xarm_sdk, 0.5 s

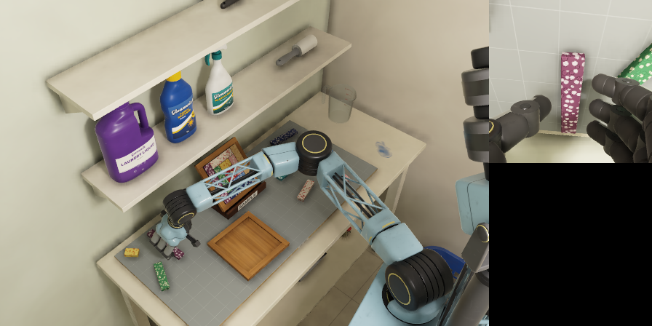R 837 169 78, 32 -6 -95, 11 99 -2, 42, tips 0 -34 176, 30 31 178, 0 31 178, -30 31 178. Base. Camera 25 853 1494, 41 -57 -71, -83 -56 -3
arm.set_servo_cartesian([836.6, 168.6, 78.1, -178.6, 18.7, 173.9])
arm.set_gripper_position(235)
arm.move_thumb(0.0, -33.9, 175.9)
arm.move_index(30.3, 31.4, 177.8)
arm.move_middle(0.0, 31.4, 177.8)
arm.move_ring(-30.3, 31.4, 177.8)
base.move(0.0, 0.0, 0.0)

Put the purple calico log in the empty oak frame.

arm.set_servo_cartesian([858.4, 165.5, 62.8, -178.6, 20.0, 174.1])
arm.set_gripper_position(233)
arm.move_thumb(0.0, -33.4, 176.3)
arm.move_index(30.3, 31.8, 178.6)
arm.move_middle(0.0, 31.7, 178.6)
arm.move_ring(-30.3, 31.7, 178.6)
base.move(-0.1, 0.0, 0.0)
